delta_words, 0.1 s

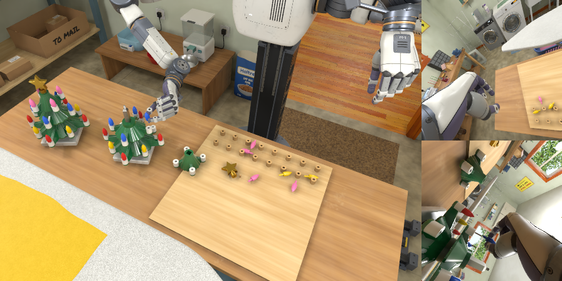R -192 676 707, -75 6 -66, 66 0 -75, 3, tips 16 34 124, 16 59 125, 7 45 63, -10 43 56, -22 42 51. L 377 459 557, 0 100 0, 8 0 100, 11, tips 15 -29 124, 15 -66 125, 6 -44 74, -10 -40 66, -21 -39 60. Base. Camera 843, 0 74 67, 100 0 0

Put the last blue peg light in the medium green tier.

R left 5 down 14 away 1 tipnear 2 ccw 1 tipleft 2 close 3t501509497i501491497m500500500r500500501l500500500 L down 1 near 1 open 1t500500500i499499500m500500499r500500499l500500500 B500500500
